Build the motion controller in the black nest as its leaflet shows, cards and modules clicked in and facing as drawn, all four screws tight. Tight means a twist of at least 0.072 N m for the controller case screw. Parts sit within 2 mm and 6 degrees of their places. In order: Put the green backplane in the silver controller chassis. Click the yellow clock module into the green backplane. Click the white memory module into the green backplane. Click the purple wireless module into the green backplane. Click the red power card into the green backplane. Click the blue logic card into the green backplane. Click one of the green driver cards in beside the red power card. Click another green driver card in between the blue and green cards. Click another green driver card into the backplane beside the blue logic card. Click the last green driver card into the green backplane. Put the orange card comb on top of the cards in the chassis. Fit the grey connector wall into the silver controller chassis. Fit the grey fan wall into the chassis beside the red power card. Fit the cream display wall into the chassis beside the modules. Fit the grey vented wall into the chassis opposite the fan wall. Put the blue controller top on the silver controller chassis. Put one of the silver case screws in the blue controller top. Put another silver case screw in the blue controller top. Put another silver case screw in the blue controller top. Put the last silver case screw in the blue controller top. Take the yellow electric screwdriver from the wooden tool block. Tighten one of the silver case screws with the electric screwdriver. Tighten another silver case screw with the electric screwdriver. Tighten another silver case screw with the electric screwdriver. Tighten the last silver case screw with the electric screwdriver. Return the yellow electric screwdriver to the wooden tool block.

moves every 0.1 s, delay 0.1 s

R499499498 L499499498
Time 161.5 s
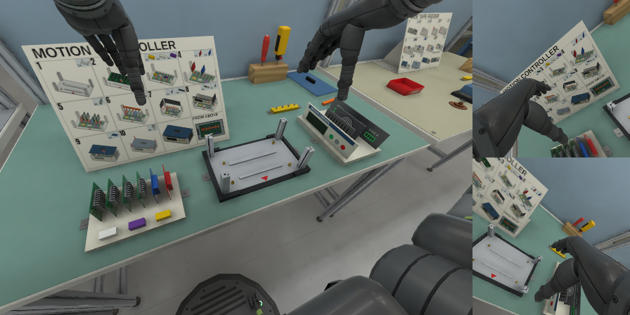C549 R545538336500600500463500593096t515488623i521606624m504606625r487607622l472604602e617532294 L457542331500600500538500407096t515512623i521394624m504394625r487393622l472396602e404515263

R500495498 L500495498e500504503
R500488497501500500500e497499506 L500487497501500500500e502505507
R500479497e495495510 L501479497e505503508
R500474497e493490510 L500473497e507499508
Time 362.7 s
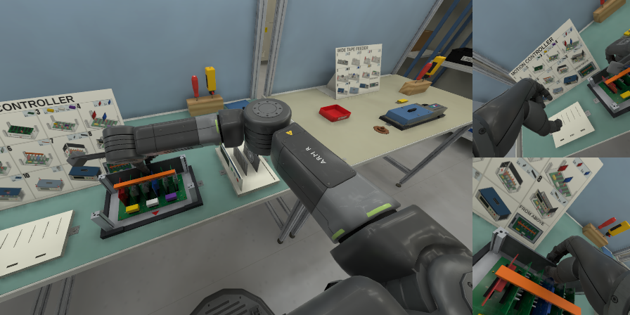C545 R429608346498600506463494593001t514539624i523555626m506555625r490543556l478542551e518554328 L382559295500600500540499408030t515485624i515422626m506456574r490460566l478462559e368542205

Ri500502499m500502499
Rt500498500i500503500m500503500
Rt500495500i500505500m500505500r500499504l501498502
Rt501495500l500499503
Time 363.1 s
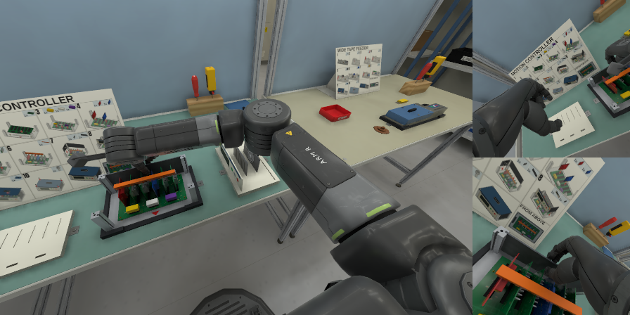C545 R429609346498600505463494593007t514537624i523558625m506559625r490543557l478541551e518554328 L382559295500600500540499408030t515485624i515422626m506456574r490460566l478462559e368542205

Rt501496500i500503500r500498507l501498506
Rr500500504l500500504
R501494500r500501503l500500502
R502485500r500500502l500500502
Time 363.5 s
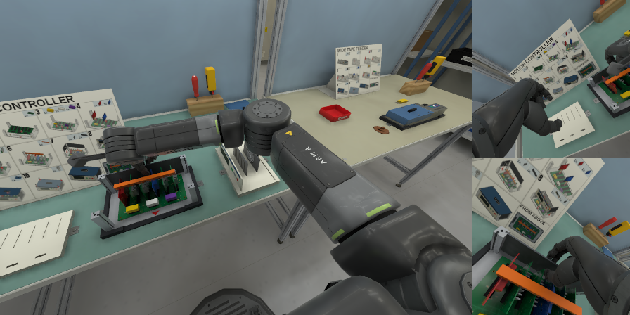C545 R429608346498600505462494593013t515533624i523561625m506561625r490542563l478540557e518553328 L382559295500600500540499408030t515485624i515422626m506456574r490460566l478462559e368542205

R503475500
R505468500500499500500
R510466502500496500500t500493500i500506500m500506500r500499501l501500501
R519468505500491500500i500507500m500507500e522481507
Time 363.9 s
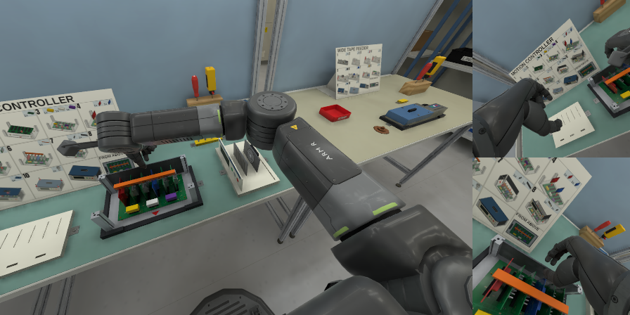C545 R430597346498600505460494592016t515531624i523562625m506563625r490541565l478540558e521548329 L382559295500600500540500408030t515485624i515422626m506456574r490460566l478462559e368542205

R532476508500485500500r500499501
R545487511500479500500l500499501
R555497514499474499500r500500501
R560502516499471499500
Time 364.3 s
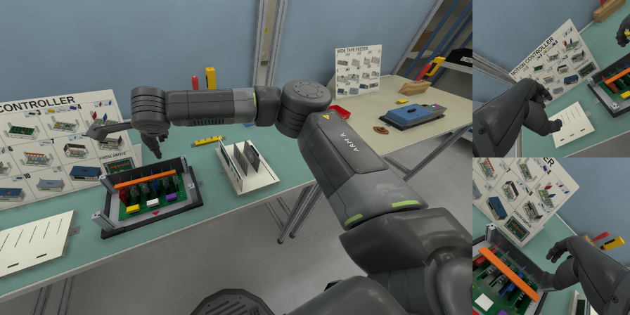C544 R447591351497600505436494577027t515526624i523568625m506568625r490540566l478539559e544546335 L382559296500600500540499408030t515485624i515422626m506456574r490460566l478462559e368542205

R561505516499469500500e576511500
R561506515500469500500
R561505515500470500500
R561505516499470500500
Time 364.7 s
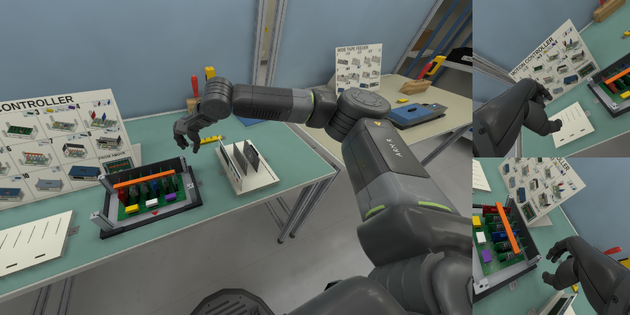C545 R471593357496600504410495543027t515526624i523568625m506568625r490540566l478539560e573551332 L382559295500600500540500408030t515485624i515422626m506456574r490460566l478462559e367542205

R562506517499469500500
R562507517499469500500
R561506516499470500500
R560506516499470499500
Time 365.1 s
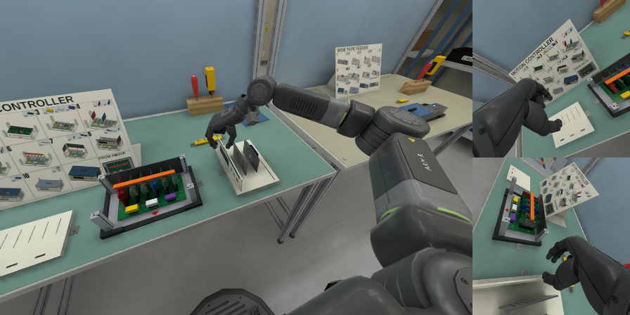C545 R496596364495600501400495501027t515526624i523568625m506568625r490540566l478539560e589558326 L382559295500600500540500408030t515485624i515422626m506456574r490460566l478462559e367542205

R556507515499472499500e509505495
R549508513499475499500e503504498
R536509509499481500500e500503500
R522512505499488499500
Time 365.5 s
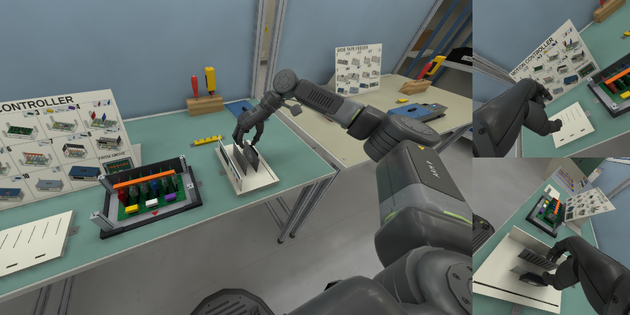C545 R516599369494600499406495467027t515526624i523568625m506568625r490540566l478539560e592560324 L382559295500600500540500408030t515485624i515422626m506456574r490460566l478462559e367542205

R511511502
R504505500500498499500
R501501499
hold
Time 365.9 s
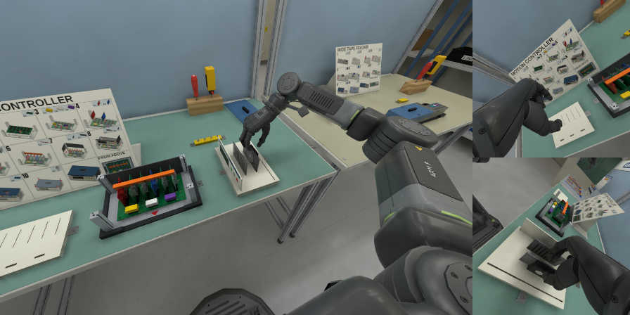C545 R519602370495600499408495462027t515526624i523568625m506568625r490540566l478539560e591560324 L382559295500600500540500408030t515485624i515422626m506456574r490460566l478462559e367542205

R500499499
hold
hold
R500499499
hold
hold
R500499499
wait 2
R501505500
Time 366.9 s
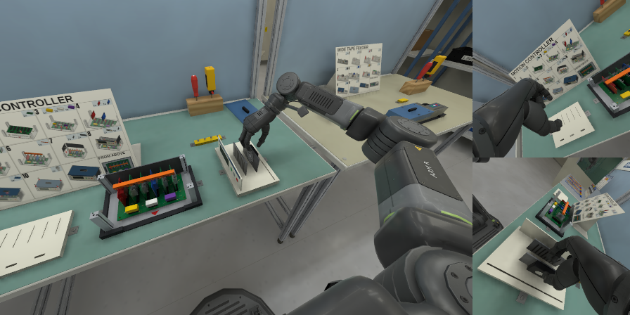C545 R519602369496600499408495462027t515526624i523568625m506568625r490540566l478539560e591560324 L382559295500600500540499408030t515485624i515422626m506456574r490460566l478462559e367542205

R501510500
R501513500
R501512500
R501510500
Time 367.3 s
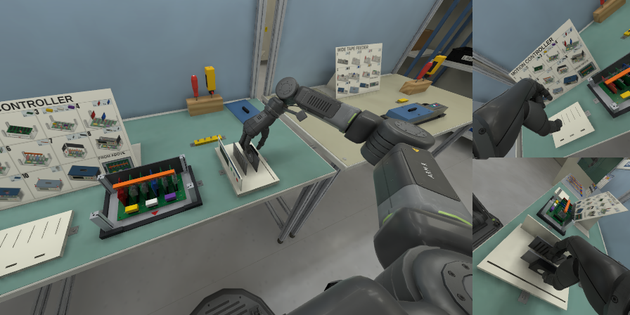C545 R519607370496600499408495462027t515526624i523568625m506568625r490540566l478539560e591562324 L382559295500600500540499408030t515485624i515422626m506456574r490460566l478462559e367542205

R500508499500500501500
hold
R500501499
R501499499500500500500
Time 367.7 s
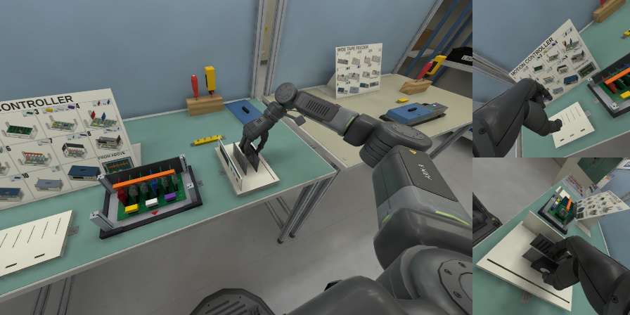C545 R519609370495600498408495462027t515526624i523568625m506568625r490540566l478539560e591564324 L382559295500600500540500408030t515485624i515422626m506456574r490460566l478462559e367542205

Rt500504500i500495500m500496500
hold
Ri500495500m500496500
Rt500503500i500495500m500496500
Rt500503500i500495500m500496500
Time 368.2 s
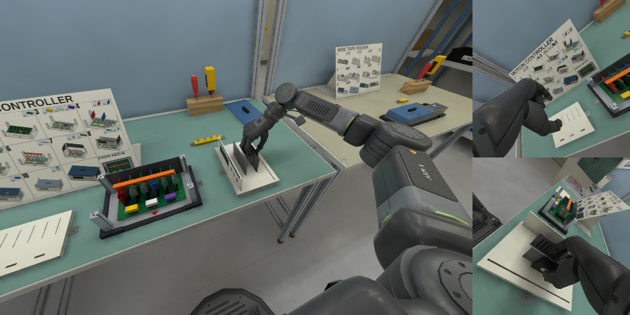C545 R519609370495600498408495462017t515530624i523562626m506563625r490540566l478539560e591564324 L382559295500600500540499408030t515485624i515422626m506456574r490460566l478462559e367542205

Rt500503500i500499499m500496500
Rt500503500i500500499m500495500
R501499500t500503499i500496499m500498499
Rt501511496i499491498m500495497r500500497l501501498
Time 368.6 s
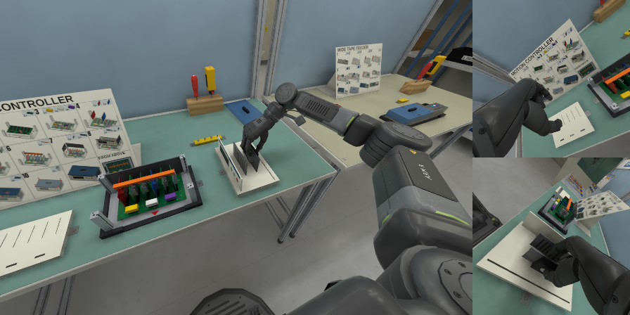C545 R519609370495600498408495462014t515532624i524561625m506561626r490540566l478539560e591564324 L382559295500600500540500408030t515485624i515422626m506456574r490460566l478462559e367542205

Rt502518494i498488497m499492496
R501496500t502519493m499491495r500500497l501500497
R501489500i498488496m499490496r500500497l501500498
R501484500r500500497l500500498
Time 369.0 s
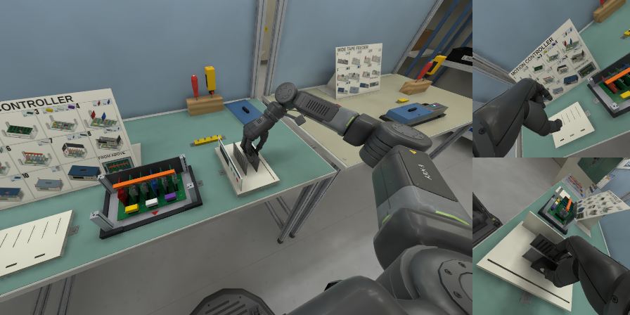C545 R519608370495600498408495462011t515533624i524560626m506560625r490540563l479539557e591563324 L382559295500600499540499408030t515485624i515422626m506456574r490460566l478462559e367542204

R501482499r500500497l500500498
R500486498t502519493m500491496r500500497l500500498
hold
Rr500501497l500501498
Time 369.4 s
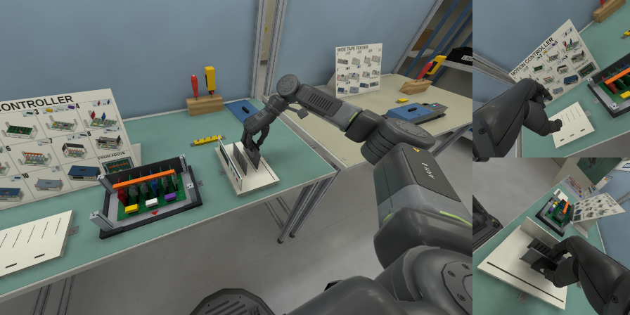C545 R519603370495600498408495462011t515533624i524559626m507560625r490540559l479540554e591562325 L382559295500600500540500408030t515485624i515422626m506456574r490460566l478462559e367542205

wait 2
Rr500501499l500501498
R501497499
R501489499
R500479499r499501499
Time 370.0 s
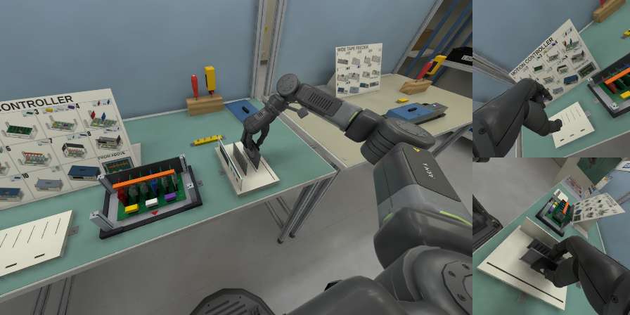C545 R519601370495600498408495462011t515533624i524559626m507560625r490542557l478541551e591561324 L382559295500600500540499408030t515485624i515422626m506456574r490460566l478462559e367542204

R495465497e496485503
R487456493e493479505
R471459485500500499500
R456472477
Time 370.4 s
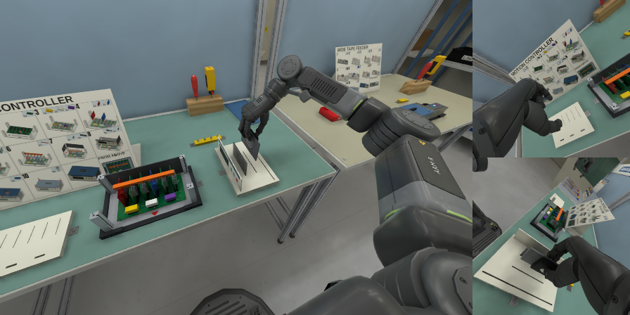C545 R513587367495600498408495462011t515533624i524559626m507560625r489542556l478541551e588554326 L382559295500600499540499408030t515485624i515422626m506456574r490460566l478462559e367542205

R445483474
R442493472
R441498471500500499500e468495511
R442499471e466493510
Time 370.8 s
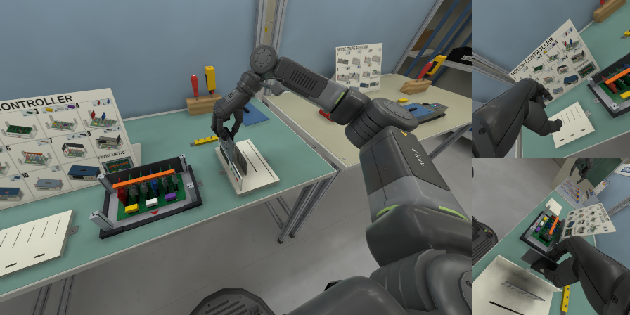C545 R489583356497600498408496462011t515533624i524559626m507560625r489542556l478541551e576553331 L382559295500600500540499408030t515485624i515422626m506456574r490460566l478462559e367542205

R442498472500501500500e463494509
R442499472e459496508
R442498472500500500500e454494506
R443498472e453494503
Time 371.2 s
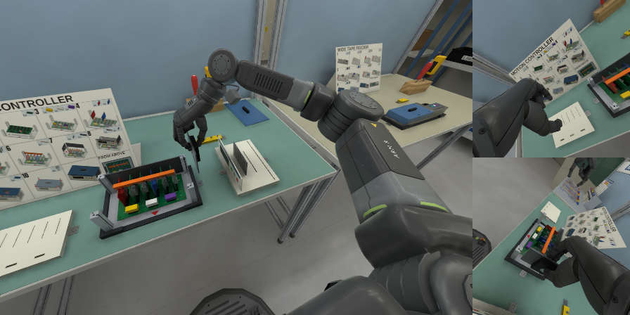C545 R465583345498600498407497463011t515533624i524559626m507560625r489542556l478541551e559550335 L382559295500600500540500408030t515485624i515422626m506456574r490460566l478462559e367542205

R442498471500500500500e451494500
R443498472e448493497
R443498472500501500500e447494493
R443498473501501500500e445494489
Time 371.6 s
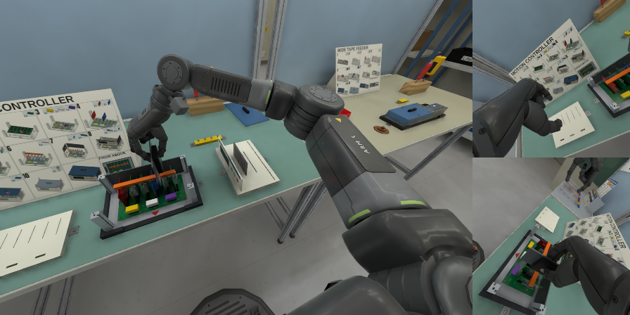C545 R440583333499600497407498463011t515533624i524559626m507560625r489542556l478541551e538548334 L382559295500600500540499408030t515485624i515422626m506456574r490460566l478462559e368542205

R443499472e444496485
R444499472500500500500e443495479
R448500474500500500500
R456502478
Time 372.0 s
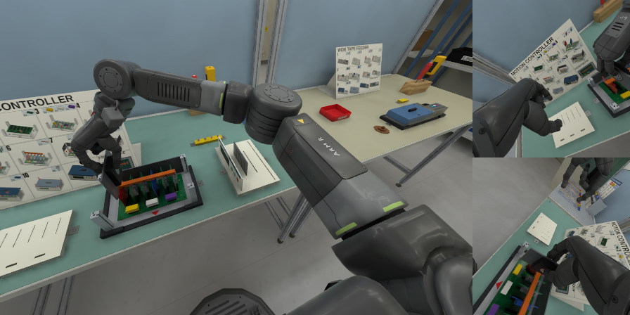C544 R417583322500600497407499463011t515533624i524559626m507560625r489542556l478541551e515546326 L382559295500600500540500408030t515485624i515422626m506456574r490460566l478462559e368542205

R470507485
R484508493
R495506498
hold
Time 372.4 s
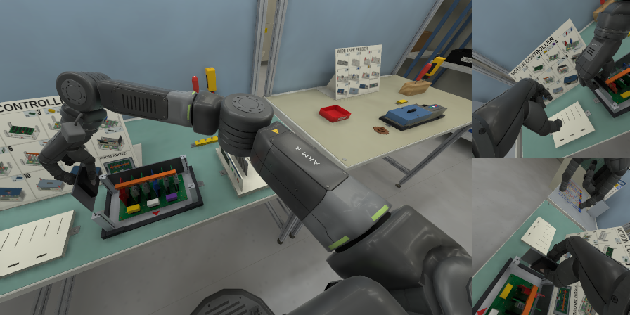C544 R408587318500600498407499463011t515533624i524559626m507560625r489542556l478541551e506548321 L382559296500600500540499408030t515485624i515422626m506456574r490460566l478462559e368542205

hold
hold
hold
hold
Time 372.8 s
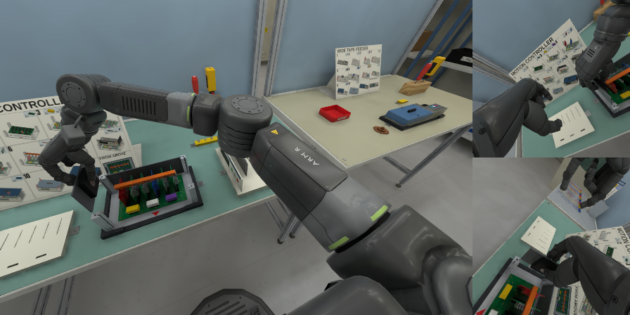C544 R408587318500600498407499463011t515533624i524559626m507560625r489542556l478541551e506548321 L382559295500600500540500408030t515485624i515422626m506456574r490460566l478462559e368542205

hold
hold
R503499500
hold
hold
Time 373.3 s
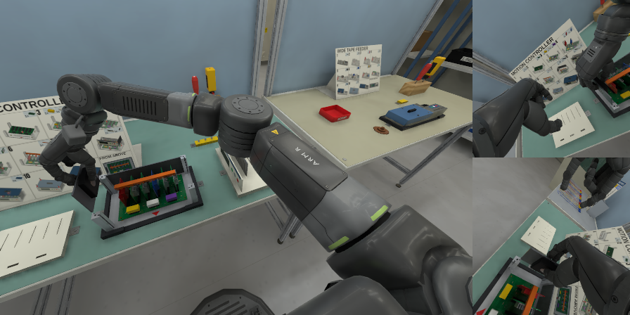C544 R408587318500600498407499463011t515533624i524559626m507560625r489542556l478541551e506548321 L382559296500600500540499408030t515485624i515422626m506456574r490460566l478462559e368542205

R501498499
hold
R502498499
R503499500
R503500500500501500500
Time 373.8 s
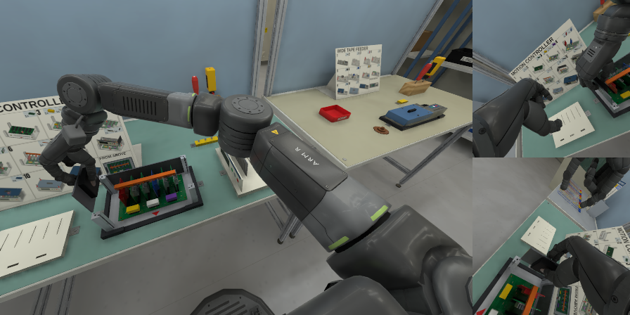C544 R408587318500600498407499463011t515533624i524559626m507560625r489542556l478541551e506548321 L382559296500600500540499408030t515485624i515422626m506456574r490460566l478462559e368542205

hold
R501501499
R501502499
R501503499
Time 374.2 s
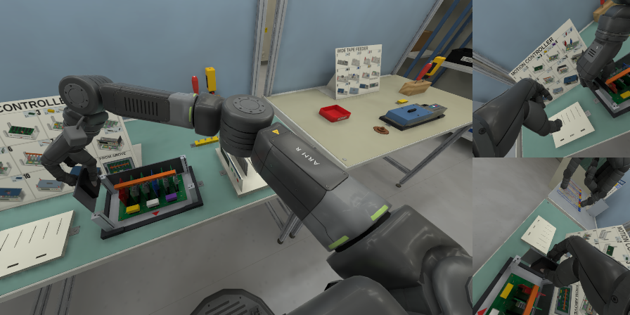C544 R408588318500600498407499464011t515533624i524559626m507560625r489542556l478541551e506549321 L382559296500600500540499408030t515485624i515422626m506456574r490460566l478462559e368542205

R502503500t503519493r500501500
R502503500
hold
hold
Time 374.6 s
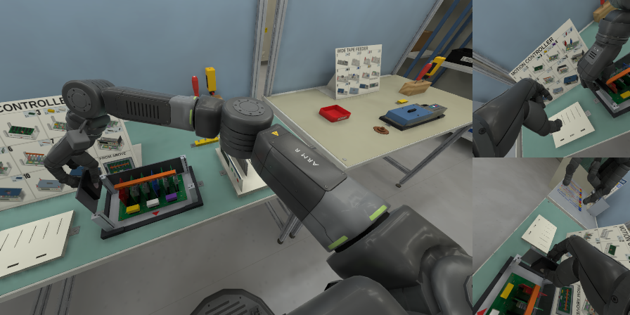C544 R408590319500600498407499464011t515533624i524559626m507560625r490543556l478541551e507550322 L382559296500600500540499408030t515485624i515422626m506456574r490460566l478462559e368542205

hold
R501504499500500499500
R501511499
R502518499
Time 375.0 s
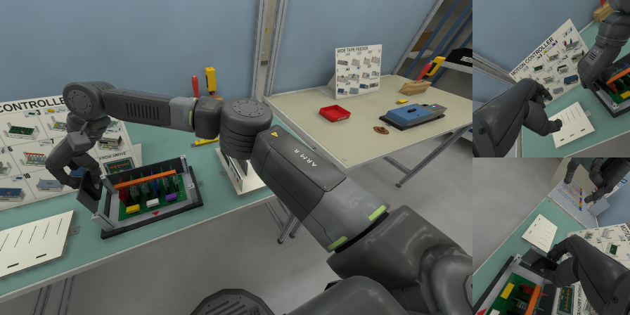C544 R408592319501600497407500464011t515533624i524559626m507560625r490543556l478541551e506551321 L382559296500600500540500408030t515485624i515422626m506456574r490460566l478462559e368542205

R502521500e500509501
R502523500
R502523500
R502521499
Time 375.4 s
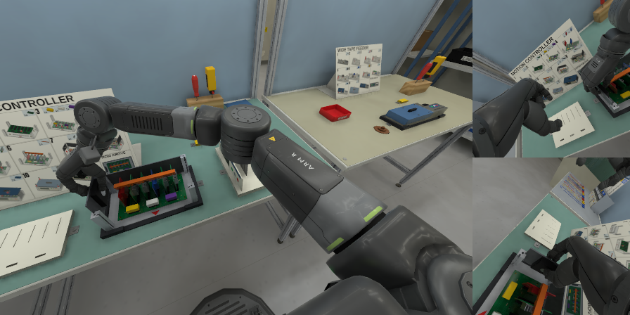C545 R408601318501600497407500464011t515533624i524559626m507560625r490543556l478541551e507555322 L382559295500600500540500408030t515485624i515422626m506456574r490460566l478462559e368542205

R501517499
R501511499
R502507499
R502503500
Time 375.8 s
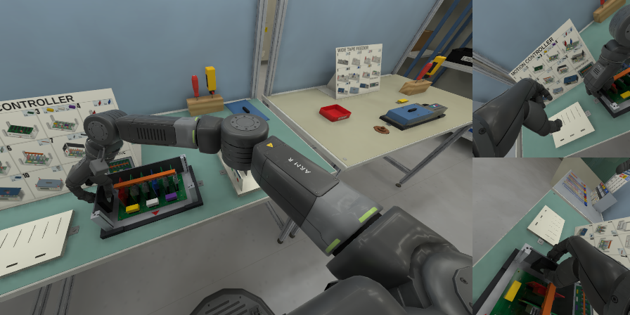C545 R408607318501600497407500464011t515533624i524559626m507560625r490543556l478541551e507559322 L382559295500600500540500408030t515485624i515422626m506456574r490460566l478462559e368542205

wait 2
Rt502510497i499494498m499495498
Rt499500500i500499500m500499500
Rt500499500i500501500m500501500
Rt500499500i500502500m500502500
Rt500498500i500502500m500502500
Rt500498500i500503500m500503500
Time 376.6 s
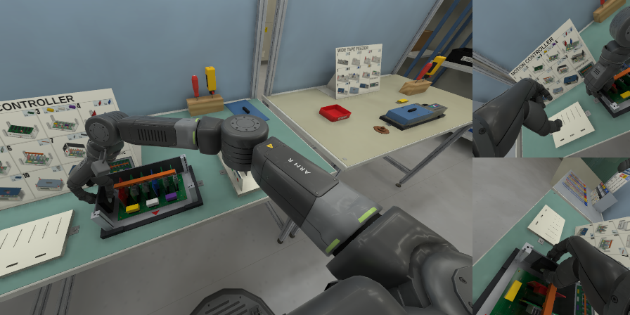C545 R408608319501600498407500464016t515531624i524561626m507562625r490543556l478541551e507559322 L382559295500600500540499408030t515485624i515422626m506456574r490460566l478462559e368542205

R501499499t500495500i500507500m500506500r500498503l500499503
Rt500496500m500505500r500497504
Ri500504500r500498507l501498506
hold
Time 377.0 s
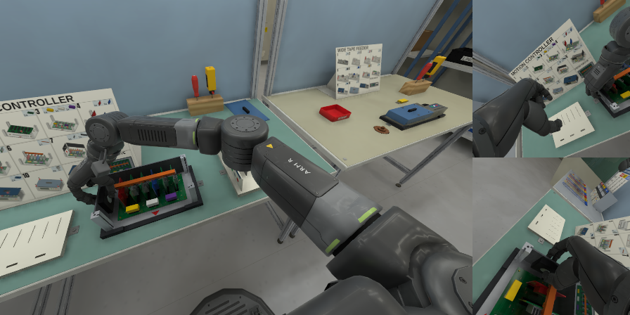C545 R408608318501600498407500464026t515527624i524568626m507567625r490541560l478540554e507559322 L382559295500600500540499408030t515485624i515422626m506456574r490460566l478462559e368542205

R501494499r500500504l500500503
R501485499l500500502
R502474500500501500500r500500502
R505465501500503500500e503478502
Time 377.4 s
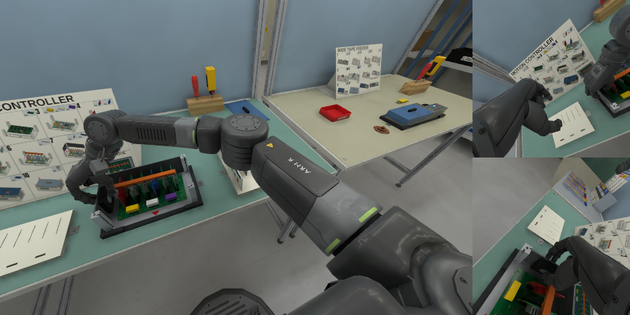C545 R408604318501600497407500464027t515526624i524568626m507568625r490540565l478539558e507556322 L382559295500600500540499408030t515485624i515422626m506456574r490460566l478462559e368542205

R511464504500509500500t500504501i499493500m500495500l501500501e512473507
R518467507501517500500
R526477511501524501500t500504500m500495500
R531487514500529501500t500504499i500497499
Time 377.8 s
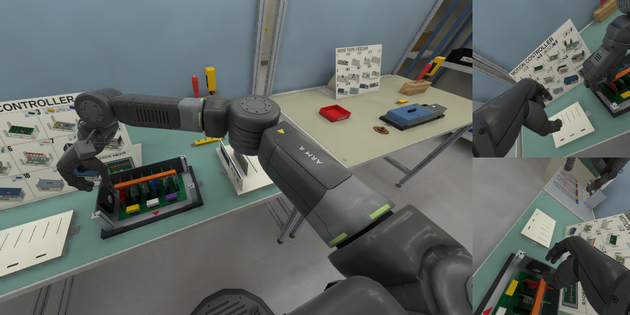C544 R413591321500600498402500481019t515529625i523562626m507563625r490540566l479539559e516545327 L382559295500600500540499408030t515485624i515422626m506456574r490460566l478462559e368542205

R534496515500532501500t501509497i500495498m499496498r500500499l500500499
R534500514500533500500t500501500i500499500m500499500r501500500l500500501e531470505 Le500501499
R533502514500534500500t500504499i500498500m500498499r500500499l500500499e525471501
R533502514500534500500t500507498i499497499m500496499r500500497l500500497e522475499
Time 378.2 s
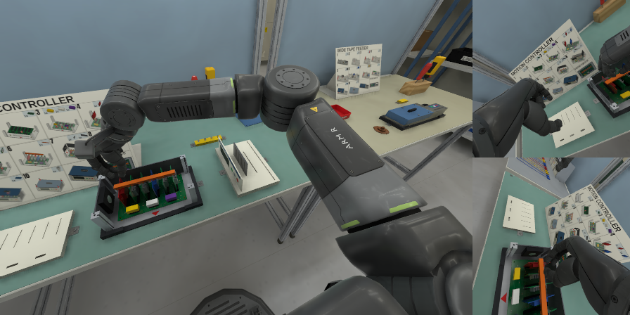C545 R426590327499600499403499526010t516534623i523559625m506561625r490540565l479539559e530533329 L382559295500600500540500408030t515485624i515422626m506456574r490460566l478462559e368542205

R533502515500533500500t499498501i500502500m500501501r500500501l500500501
R534502515500533500500l500500502
R534503515501533500500m500503501r500500502l500500502
R533503515501534500500e507488497
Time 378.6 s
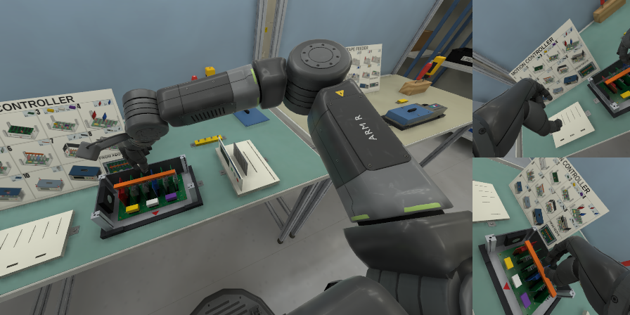C545 R440591333498600500426498567012t515534624i523560625m506561625r490540566l478539560e537527329 L382559295500600500540499408030t515485624i515422626m506456574r490460566l478462559e368542205

R533503515501534500500e502489496
R533502514500533500500e502492497
R533502514500533499500e500495498
R533502515500534499500e498496498
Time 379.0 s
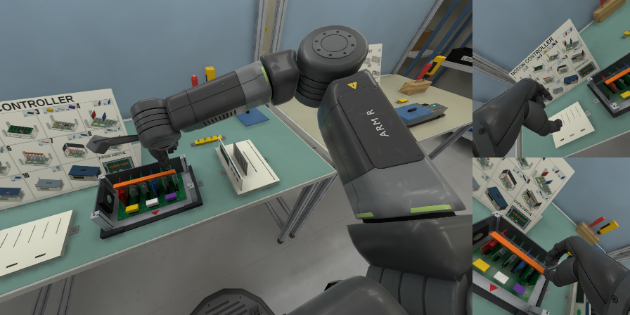C545 R453593340498600502465497594014t514532624i523561625m506561625r490540566l478539560e539524328 L382559295500600500540499408030t515485624i515422626m506456574r490460566l478462559e368542205

R533503515501534499500e498498499
R534503515501534499500e497499499
R534503514500533499500e498501500
R534503515500533499500e499503501
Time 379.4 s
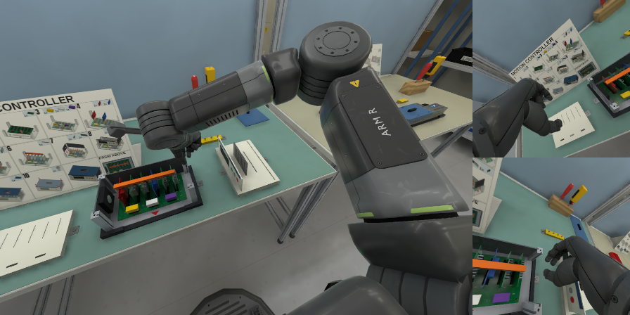C545 R467594346500600504512496599014t514532624i523561625m506561625r490540566l478539560e539523328 L382559295500600500540499408030t515485624i515422626m506456574r490460566l478462559e368542205

R534503515500534499500e499503501
R533503515500534499500
R533503515500533499500
R533503515500533499500
